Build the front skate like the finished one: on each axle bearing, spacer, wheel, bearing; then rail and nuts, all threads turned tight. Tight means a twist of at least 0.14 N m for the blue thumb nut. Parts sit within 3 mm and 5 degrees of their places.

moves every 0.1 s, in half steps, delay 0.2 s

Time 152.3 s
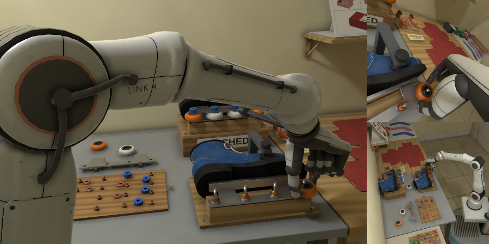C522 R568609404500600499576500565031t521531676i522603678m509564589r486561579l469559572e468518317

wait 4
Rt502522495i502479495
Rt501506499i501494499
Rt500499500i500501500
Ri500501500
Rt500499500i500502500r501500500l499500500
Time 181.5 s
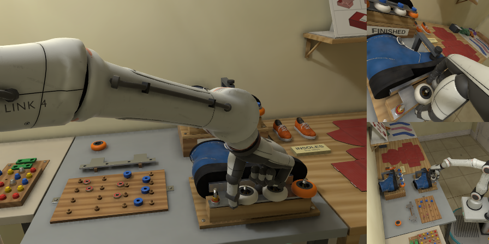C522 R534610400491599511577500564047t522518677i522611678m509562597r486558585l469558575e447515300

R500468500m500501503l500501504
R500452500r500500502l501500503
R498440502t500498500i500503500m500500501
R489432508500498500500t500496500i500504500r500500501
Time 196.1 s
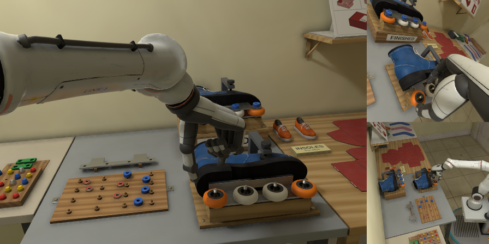C522 R510590400501600500577499564040t522524677i521608678m509562605r486557594l469555585e441518283

hold
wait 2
R500500500
R500502500
hold
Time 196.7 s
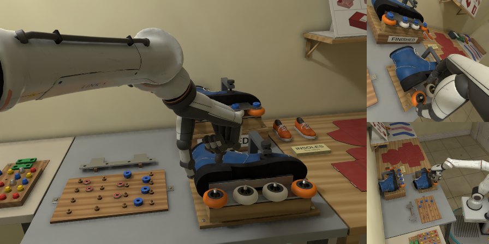C522 R510589400500600500577500564040t522524677i521608678m509562605r486557594l469555585e441518283

R500500500
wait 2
Rt500499500i500502500
Rt499491502i499512502
Rt500477502i500525502
Rt500467499i500529499
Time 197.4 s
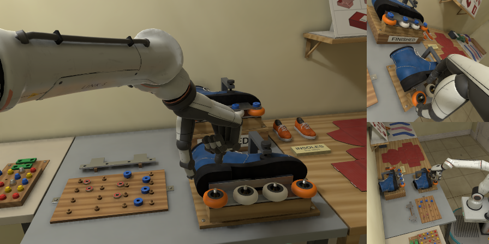C522 R509589401500600500577500564041t522523677i521610678m509562605r486557594l469555585e441518284

Rt500471497i501526496
hold
Rt500493498
hold
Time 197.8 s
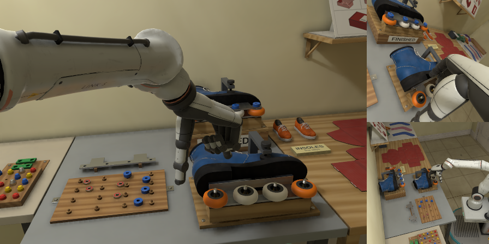C522 R509589401500600500577500564094t521488676i521644677m509562605r486557594l469555585e441518284

hold
R470502516t500510502i500495502
R439502531t500516502i500489502
R418502541498502500500t500516501i500489501
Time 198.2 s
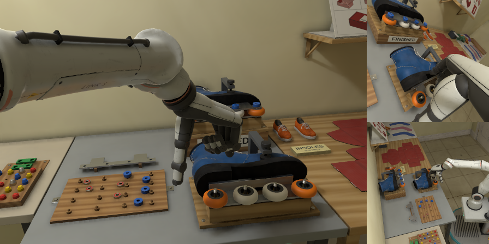C522 R509589401500600500577500564099t521485675i521648676m509562605r486557594l469555585e441518284

R409502545t500511500i500490500
R405502548500502502500t500509500i500489500
R403502548t500512500i500488500
R405504548t500512500i500488500
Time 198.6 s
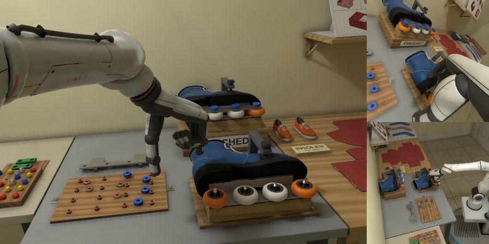C522 R491590410501600500578499563073t521503677i522634678m509562605r486557594l469555585e446517284

R405510548498502502500t500509500i500489500
R407520547t501508498i500488497
R409530547t500508494i500488491
R412538544501500504500t500510487i501488483
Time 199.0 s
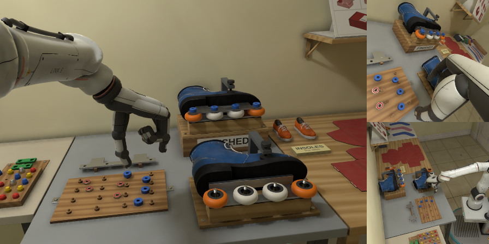C522 R470591420502600499579499561053t521516677i522618678m509562605r486557594l469555585e451516292

R414542544501502504500t501509484i502489482
R414546542t500503491i502490488
R414544542t501504490i501491495
R414544542500502502500t501509494i500497499
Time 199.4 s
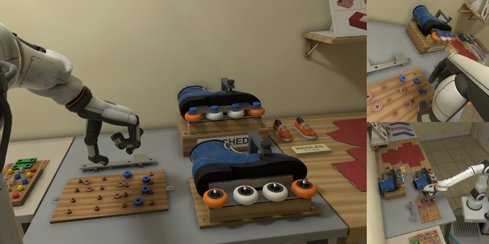C522 R451599430501600499580499560031t523529662i523601659m509562605r486557594l469555585e450515306

R416544544t500502498
R426540538t500504499i501496498m500500499r500500498l501501498
R435536532503500504500t500498499i500497500m500500501r499500500l501500500
R452534525t501502498
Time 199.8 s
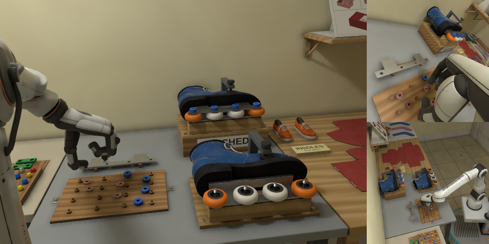C522 R432609440502600499580499559024t523534657i524596656m509562605r486557594l469555585e444517322

R468532516500500502500t501502499m500500501r500500501l500500501
R487520506500500502500t501505499i501498499
R498510500t501510497i501492497m500500496r500501497l500501497
R502502500t500501500i500499500m499500500r500500501l501500500
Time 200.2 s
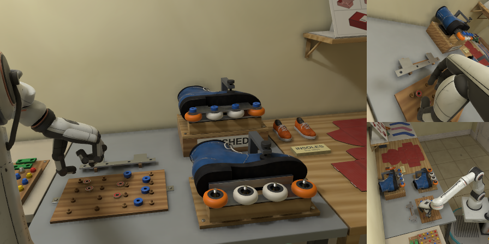C522 R423617445501600499581500559021t524536655i524593657m509562606r486557594l470555585e438521331

R502502498t500504499i500497499m500500498r500500499l501500499
R504504497t500498501i499505501m500500502r500500502l501500502
R504504497i499503501l500500501
R502504498m500500502
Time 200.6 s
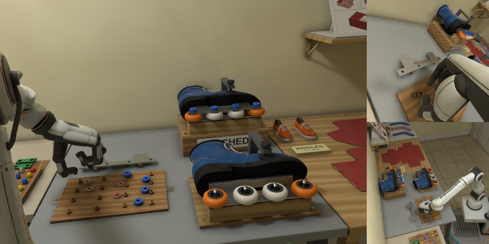C522 R422618445500600500581500559013t524541654i525590655m509562604r486557593l470556584e438521332

R502504498
R502504498
R502504500
R502504500
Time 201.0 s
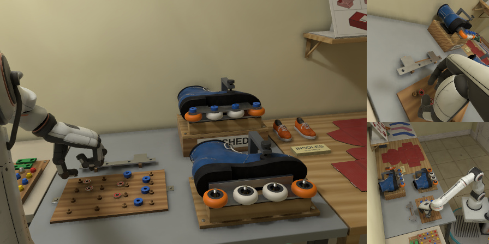C522 R423619445500600500581500559016t524540654i524593657m509562605r486557594l470556585e438521332

R502504498
R502504498
R502504498
R502508498
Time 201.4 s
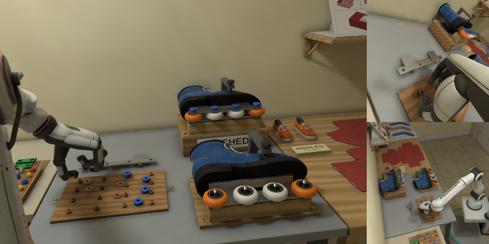C522 R423621445500600500581500559016t524540654i524593657m509562605r486557594l470555585e438521332

R502512498
R502510498
hold
hold
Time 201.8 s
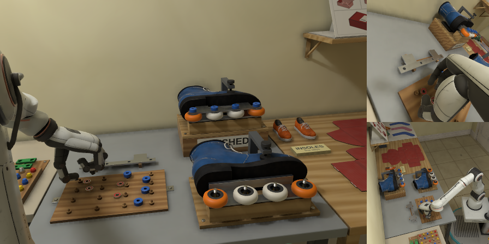C522 R423623445500600500581500559016t524540654i524593657m509562605r486557594l470556585e437521333

hold
hold
hold
R502496498
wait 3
R506512501
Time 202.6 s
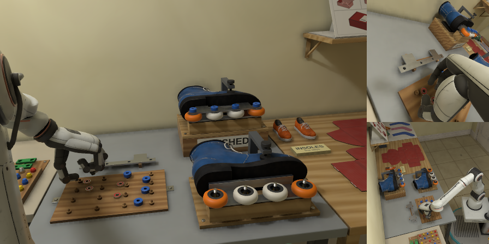C522 R423623445500600500581500559016t524540654i524593657m509562605r486557594l470556585e437521333

R509526504
R509526503
R504512501
R502504500
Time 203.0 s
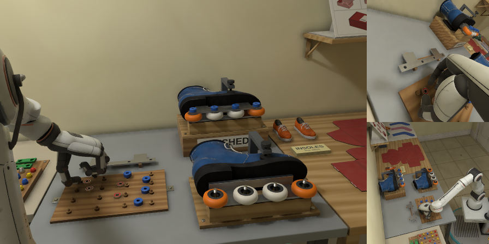C522 R424627446500600499581500559016t524540654i524593657m509562605r486557594l470556585e437522334

R502500498
hold
Rt500504500i500497500
Rt500507500i501495500
Rt500506500i501495500
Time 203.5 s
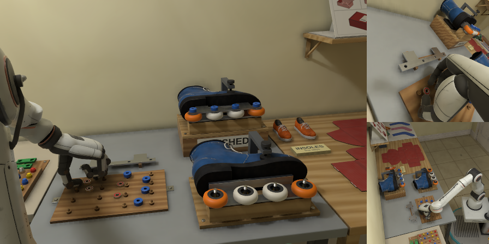C522 R424628446500600500581500559016t524540654i524593657m509562605r486557594l470556585e437522335

Ri501495500
Ri500495500
Ri500495500
Rt500502500i500495500
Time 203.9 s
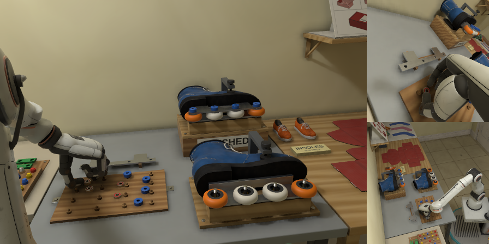C522 R424628446500600500581500559008t524546654i525588657m509562605r486557594l470556585e437522335

Rt500503501i501495500
Rt500504500i501494499
Rt501502499i501496498m500500499r500500499l500500499
Rt501506496i501493496m500500496r500500496l501500496
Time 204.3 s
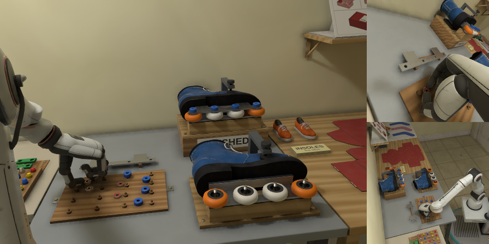C522 R424628446500600500581500559004t524547655i525583657m509562605r486557594l470556585e437522335

Rt501510494i501491494m500499495
Rm500500495r500500496l501501496
Rt501512495i502490495m500500495r500500496l501501496
Rm500500495r500500496
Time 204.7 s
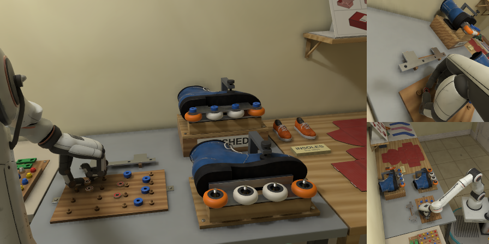C522 R424628446500600500581500559004t524546655i526582657m509561602r486557591l470556582e437522335

Rm500500496r500501496l501501497
Rm500500496r500501496l500501497
Rm500500496r500501496l500501497
R502496500m500500496r499501496l500501497
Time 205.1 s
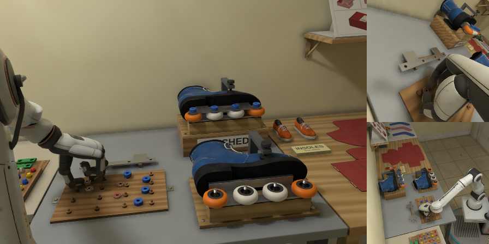C522 R424628446500600500581500559004t524547655i526582657m509561596r486557586l470557578e437522335

R502494500
R502488498m500502498r499502497l500501498
R504480497
R513470494
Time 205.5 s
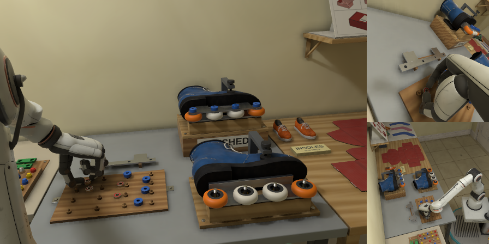C522 R424627446500600500581500559004t524547655i526582657m509562591r486558582l470558574e437522335

R531462490m500501499r500502499
R554458484
R573458477
R584456473
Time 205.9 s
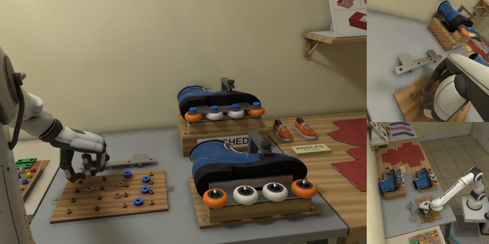C522 R427622445500600500581500559005t524547655i526582657m509564590r486560580l469559573e439521332

R590456471
R592456471
R592456471
R592456471
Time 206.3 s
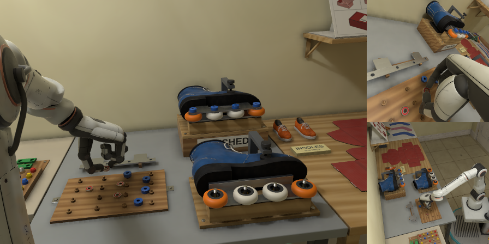C522 R444613440500600500581500559005t524547655i526582657m509564589r486561580l469559573e446517321

R592456471
R592456471
R591456473
R593456473
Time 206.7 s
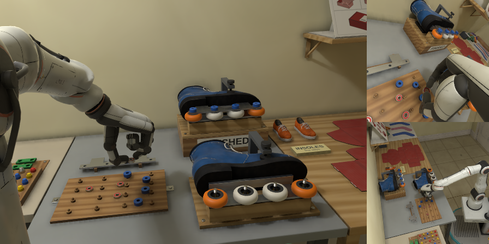C522 R464604434499600500580501559005t524547655i526582657m509564589r486561580l469559573e450515310

R592456471
R592456471
R592458471
R594466471
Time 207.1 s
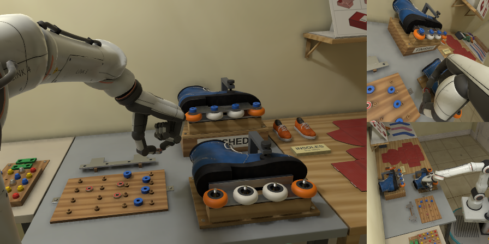C522 R484595428499600499580501559005t524547655i526582657m509564589r486561580l469559573e451515303

R598472470501502496500
R600484470
R600492470
R600496470
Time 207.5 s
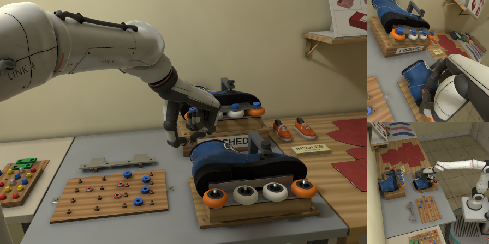C522 R504587422499600500581501559005t524547655i526582657m509564589r486561580l469559573e450515300

R600498470
R600500470
R602500469
R600506468
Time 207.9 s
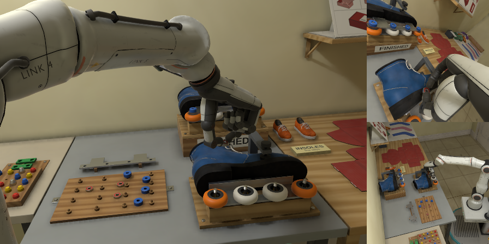C522 R526586415499600500581501559005t524547655i526582657m509564589r486561580l469559573e451515303

R598512468
R590528471
R581542475
R567548480
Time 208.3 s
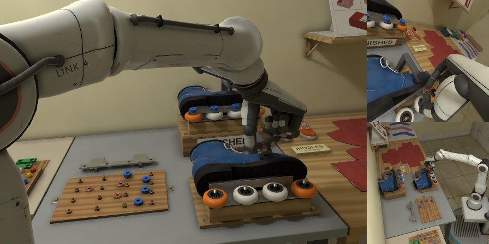C522 R547588409499600500581501559005t524547655i526582657m509564589r486561580l469559573e456515309

R552546484
R537538489
R525530493
R514516498
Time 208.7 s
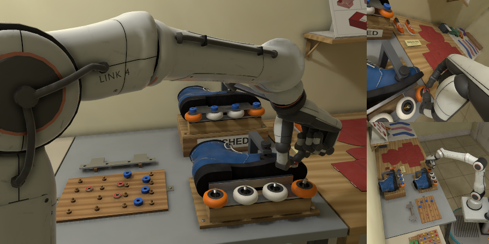C522 R563597405499600500581501559005t524547655i526582657m509564589r486561580l469559573e463517314

hold
R498498498
hold
hold
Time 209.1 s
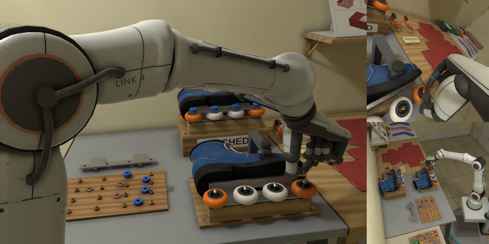C522 R567601404500600500581500559005t524547655i526582657m509564589r486561580l469559573e465517315

hold
R498500500
R496500501
hold
hold
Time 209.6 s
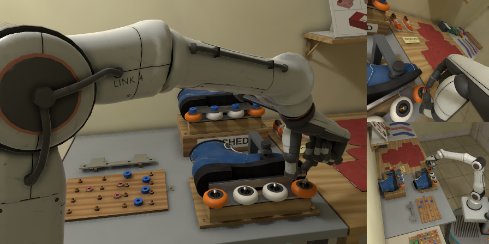C522 R566601404500600500581500559005t524547655i526582657m509564589r486561580l469559573e465517315

hold
R504506497
R509512496
R510514498
R508510499t502512495i502490496
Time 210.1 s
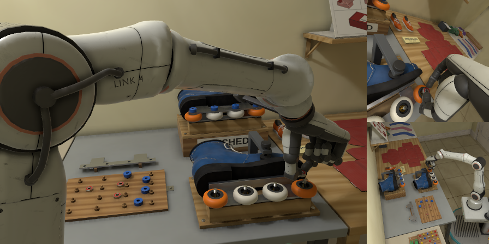C522 R567602404500600500581500559005t524547655i526582657m509564589r486561580l469559573e465517315

R506506499
R504506499
hold
hold
